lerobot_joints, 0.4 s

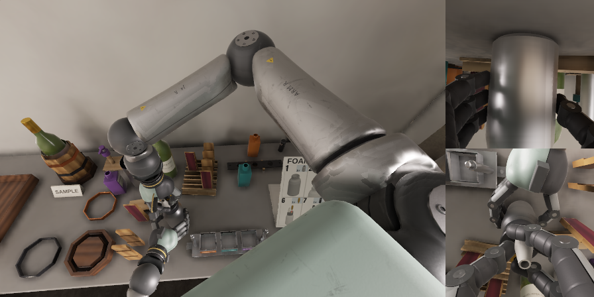R joints 97 11 -111 105 -70 1 110, 439 -13 198, 0 -1 -100, 30 95 -1, 18, tips 0 -13 144, 23 -5 141, 0 22 147, -23 -5 142. L joints 0 31 -61 104 19 -16 -70, 448 -18 66, 73 -56 -40, 61 79 0, 67, tips 0 45 145, 23 -39 146, 0 -39 146, -23 -37 146. Torso joints 843. Base. Head -30 50. Camera 120 -38 785, 56 -32 -77, -50 -87 0
{"right_j1.pos": 96.7, "right_j2.pos": 11.3, "right_j3.pos": -110.7, "right_j4.pos": 105.4, "right_j5.pos": -70.1, "right_j6.pos": 1.3, "right_j7.pos": 110.4, "right_grip.pos": 14, "right_thumb_x.pos": 0.0, "right_thumb_y.pos": -13.4, "right_thumb_z.pos": 144.4, "right_index_x.pos": 23.0, "right_index_y.pos": -4.7, "right_index_z.pos": 141.5, "right_middle_x.pos": 0.0, "right_middle_y.pos": 22.5, "right_middle_z.pos": 147.4, "right_ring_x.pos": -23.0, "right_ring_y.pos": -4.8, "right_ring_z.pos": 141.8, "left_j1.pos": -0.2, "left_j2.pos": 31.4, "left_j3.pos": -61.0, "left_j4.pos": 103.9, "left_j5.pos": 18.6, "left_j6.pos": -15.8, "left_j7.pos": -70.5, "left_grip.pos": 53, "left_thumb_x.pos": 0.0, "left_thumb_y.pos": 45.0, "left_thumb_z.pos": 145.0, "left_index_x.pos": 23.0, "left_index_y.pos": -38.8, "left_index_z.pos": 146.5, "left_middle_x.pos": 0.0, "left_middle_y.pos": -39.5, "left_middle_z.pos": 146.4, "left_ring_x.pos": -23.0, "left_ring_y.pos": -37.2, "left_ring_z.pos": 146.4, "t1.pos": 842.8, "forward.pos": 0.0, "left.pos": 0.0, "turn_left.pos": 0.0, "pan.pos": -30.0, "tilt.pos": 50.0}

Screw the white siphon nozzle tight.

{"right_j1.pos": 96.7, "right_j2.pos": 11.2, "right_j3.pos": -110.8, "right_j4.pos": 105.4, "right_j5.pos": -70.0, "right_j6.pos": 1.3, "right_j7.pos": 110.4, "right_grip.pos": 26, "right_thumb_x.pos": 0.0, "right_thumb_y.pos": -24.0, "right_thumb_z.pos": 144.6, "right_index_x.pos": 23.0, "right_index_y.pos": 13.2, "right_index_z.pos": 144.5, "right_middle_x.pos": 0.0, "right_middle_y.pos": 29.9, "right_middle_z.pos": 147.1, "right_ring_x.pos": -23.0, "right_ring_y.pos": 12.8, "right_ring_z.pos": 144.9, "left_j1.pos": -0.4, "left_j2.pos": 31.3, "left_j3.pos": -61.0, "left_j4.pos": 103.9, "left_j5.pos": 19.0, "left_j6.pos": -15.8, "left_j7.pos": -70.9, "left_grip.pos": 41, "left_thumb_x.pos": 0.0, "left_thumb_y.pos": 13.8, "left_thumb_z.pos": 139.7, "left_index_x.pos": 23.0, "left_index_y.pos": -21.2, "left_index_z.pos": 143.4, "left_middle_x.pos": 0.0, "left_middle_y.pos": -22.2, "left_middle_z.pos": 144.1, "left_ring_x.pos": -23.0, "left_ring_y.pos": -21.9, "left_ring_z.pos": 143.8, "t1.pos": 842.7, "forward.pos": 0.0, "left.pos": -0.1, "turn_left.pos": 0.0, "pan.pos": -30.0, "tilt.pos": 50.0}
